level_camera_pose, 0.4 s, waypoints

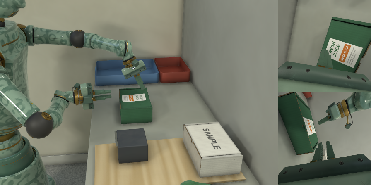R -146 572 1227, 97 0 24, 0 -100 1, 13. L 9 585 1332, 42 90 -15, -90 39 -18, 0. Base. Camera 714, 0 42 91, 100 1 0
R463643557597500524500400501013 L502646583542590485410539482000 B500500500

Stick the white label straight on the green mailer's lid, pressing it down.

R464643557597500524499400501013 L501645584541590485409539483000
